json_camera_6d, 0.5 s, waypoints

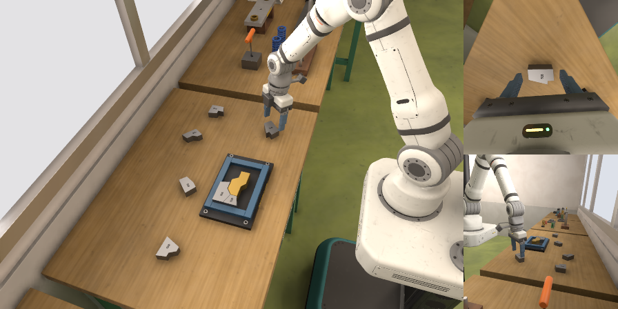R 147 -119 1226, -2 72 70, 49 61 -62, 78. Camera 1720, -7 -66 -75
{"arm": {"position": [0.147, -0.119, 1.226], "rotation": [0.870, -0.331, 0.366, 0.493, 0.612, -0.618], "gripper": 0.078}}

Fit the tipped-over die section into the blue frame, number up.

{"arm": {"position": [0.142, -0.118, 1.226], "rotation": [0.860, -0.417, 0.295, 0.506, 0.625, -0.594], "gripper": 0.078}}
